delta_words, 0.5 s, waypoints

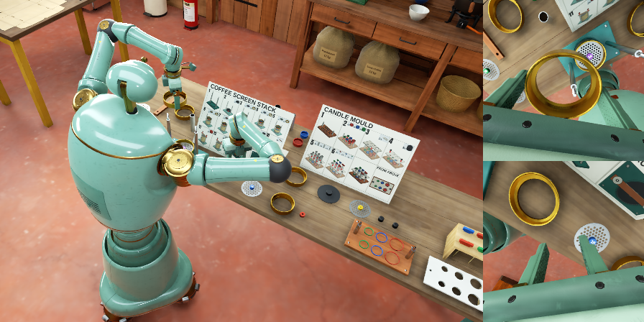R 56 1165 1065, 0 100 -1, 95 1 30, 46. L -212 1020 1278, 0 100 2, 28 2 -96, 99. Base. Camera 1290, 5 74 67, 100 -7 0

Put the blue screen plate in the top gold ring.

R right 75 down 65 near 43 ccw 1 L right 31 down 47 near 75 tipnear 1 cw 1 close 10 B500500500
